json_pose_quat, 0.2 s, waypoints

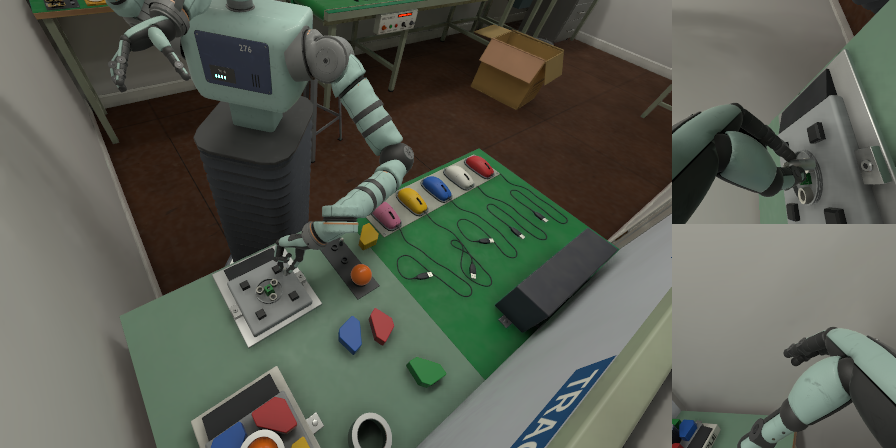R 380 3 460, 68 51 -53, 60 -80 0, 81, tips 13 -10 103, 18 89 104, 3 90 105. L 462 245 76, 47 -9 -88, 18 98 0, 1, tips 13 -29 104, 14 -49 105, 6 -37 58. Base. Camera 829 383 742, -63 -5 -78, -20 98 9
{"right": {"position": [0.380, 0.003, 0.460], "rotation": [0.151, -0.829, -0.275, -0.463], "gripper": 0.081, "thumb": [0.013, -0.010, 0.103], "index": [0.018, 0.089, 0.104], "middle": [0.003, 0.090, 0.105]}, "left": {"position": [0.462, 0.245, 0.076], "rotation": [0.246, 0.088, 0.965, -0.023], "gripper": 0.001, "thumb": [0.013, -0.029, 0.104], "index": [0.014, -0.049, 0.105], "middle": [0.006, -0.037, 0.058]}, "base": [0.000, 0.000, 0.000]}

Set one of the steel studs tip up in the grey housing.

{"right": {"position": [0.379, 0.004, 0.460], "rotation": [0.153, -0.829, -0.274, -0.464]}, "left": {"position": [0.484, 0.224, 0.069], "rotation": [0.248, 0.114, 0.962, -0.027], "thumb": [0.014, -0.034, 0.103], "index": [0.014, -0.044, 0.104], "middle": [0.005, -0.037, 0.058]}}
